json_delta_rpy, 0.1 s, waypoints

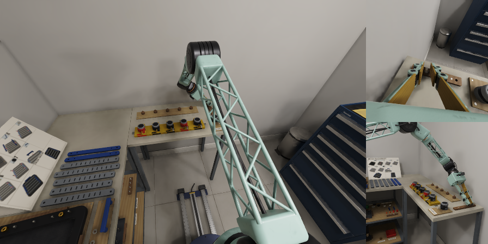R 1060 -215 44, 12 -70 -71, -99 -17 0, 23. Base. Camera 62 196 780, 72 -13 -68, -17 -99 0

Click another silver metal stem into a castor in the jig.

{"arm": {"position": {"x": 0.0, "y": 0.2, "z": 0.3}, "grip": 0.00}, "base": {"forward": -0.4, "left": 0.0, "turn_left": 0.0}}
